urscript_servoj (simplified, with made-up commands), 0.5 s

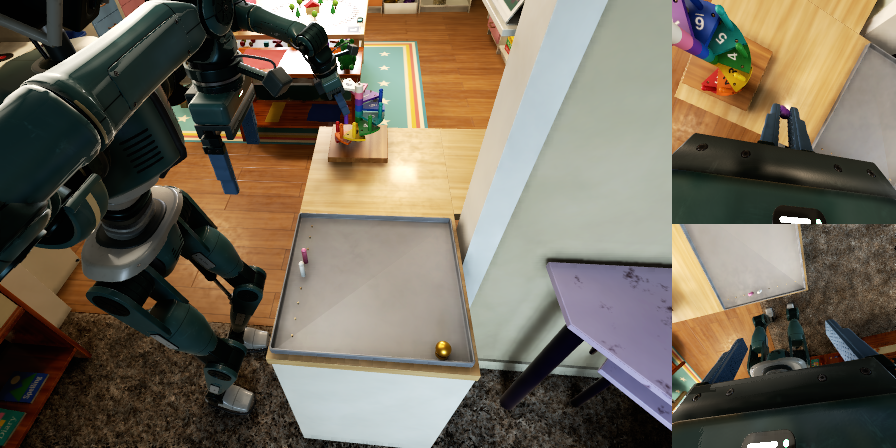R joints 129 38 -93 114 -53 96 -103, 332 -120 469, 0 0 -100, 0 -100 0, 110. L joints 90 82 -94 118 -108 74 53, 440 394 260, 35 9 -93, 25 -97 0, 12. Torso joints 456. Base. Camera 531 -546 801, -10 67 -74, 99 10 -4
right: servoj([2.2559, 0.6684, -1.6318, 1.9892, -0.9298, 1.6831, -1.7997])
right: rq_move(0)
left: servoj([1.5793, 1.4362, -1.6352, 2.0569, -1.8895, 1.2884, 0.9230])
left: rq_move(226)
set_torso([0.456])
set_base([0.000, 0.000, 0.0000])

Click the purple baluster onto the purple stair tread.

left: servoj([1.5948, 1.4510, -1.5450, 1.7184, -1.8589, 1.3852, 0.9091])
left: rq_move(254)
